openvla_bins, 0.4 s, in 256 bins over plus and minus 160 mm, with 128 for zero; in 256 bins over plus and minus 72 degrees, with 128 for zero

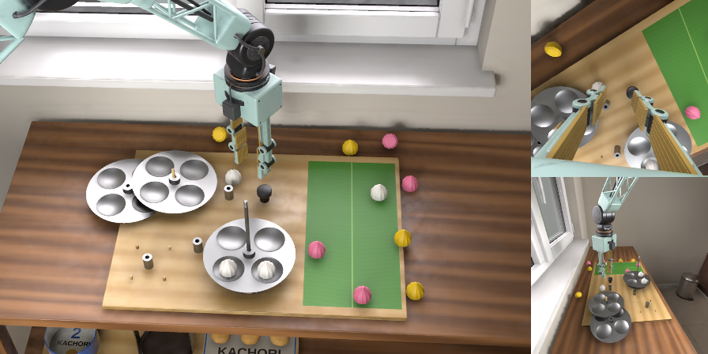R -28 -38 1903, 3 67 74, 75 48 -46, 54. Base. Camera 1509, -2 -67 -75

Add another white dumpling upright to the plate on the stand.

100 124 157 129 147 148 78 128 128 128
